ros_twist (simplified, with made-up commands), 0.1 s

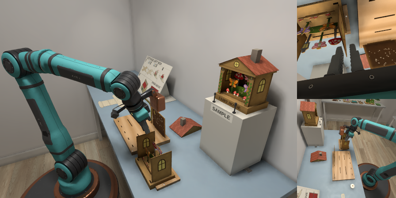R 367 -343 143, 31 -1 -95, 6 100 1, 15. Camera 65 -889 587, 46 78 -44, 85 -52 -3

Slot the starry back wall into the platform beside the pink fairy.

twist: {linear: {x: 0.075, y: 0.059, z: 0.020}, angular: {x: -0.01, y: -0.09, z: 0.71}}
gripper: {position: 0.015}
